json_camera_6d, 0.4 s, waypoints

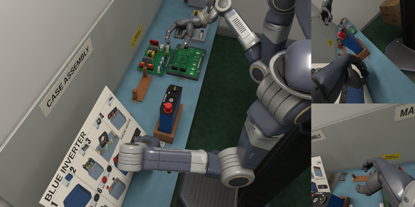R 82 -248 1081, -41 90 10, -85 -42 31, 50, tips 15 14 124, 24 79 125, 6 80 125, -10 40 66, -21 39 60. L -16 193 927, -3 62 79, -37 73 -58, 18, tips 16 -30 124, 24 -64 125, 7 -62 125, -10 -41 57, -22 -41 52. Base. Camera 950, 2 -62 -79
{"right": {"position": [0.082, -0.248, 1.081], "rotation": [-0.319, -0.043, -0.947, -0.852, -0.424, 0.307], "gripper": 0.050, "thumb": [0.015, 0.014, 0.124], "index": [0.024, 0.079, 0.125], "middle": [0.006, 0.080, 0.125], "ring": [-0.010, 0.040, 0.066], "little": [-0.021, 0.039, 0.060]}, "left": {"position": [-0.016, 0.193, 0.927], "rotation": [0.930, 0.303, -0.207, -0.367, 0.727, -0.580], "gripper": 0.018, "thumb": [0.016, -0.030, 0.124], "index": [0.024, -0.064, 0.125], "middle": [0.007, -0.062, 0.125], "ring": [-0.010, -0.041, 0.057], "little": [-0.022, -0.041, 0.052]}, "base": [0.000, 0.000, 0.000]}

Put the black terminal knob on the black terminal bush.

{"right": {"position": [0.082, -0.248, 1.081], "rotation": [-0.320, -0.043, -0.947, -0.852, -0.424, 0.307], "gripper": 0.050, "thumb": [0.015, 0.015, 0.124], "index": [0.024, 0.079, 0.125], "middle": [0.006, 0.080, 0.125], "ring": [-0.010, 0.040, 0.065], "little": [-0.021, 0.039, 0.060]}, "left": {"position": [-0.004, 0.125, 0.888], "rotation": [0.997, 0.070, -0.028, -0.073, 0.787, -0.613], "gripper": 0.004, "thumb": [0.016, -0.041, 0.121], "index": [0.023, -0.058, 0.123], "middle": [0.006, -0.056, 0.123], "ring": [-0.010, -0.043, 0.055], "little": [-0.021, -0.041, 0.052]}, "base": [0.000, 0.000, 0.000]}
